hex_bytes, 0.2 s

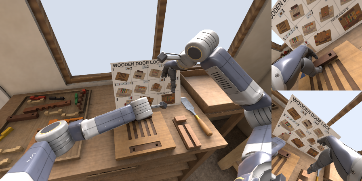R 152 328 445, 0 100 0, -17 0 99, 96, tips 15 -12 123, 21 106 124, 4 106 125, -13 107 122, -28 104 102. L 12 526 403, 0 100 4, 20 4 -98, 20, tips 16 -23 124, 15 -70 126, 7 -46 63, -10 -43 56, -22 -42 51. Base. Head -10 40. Camera 577, 0 65 76, 100 0 0

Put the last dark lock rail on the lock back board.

800800800800800800000800800800800800800800800800800800800800800800800800800800800800C9C8008008008007F380180080283280181683680181B83B800800800800800
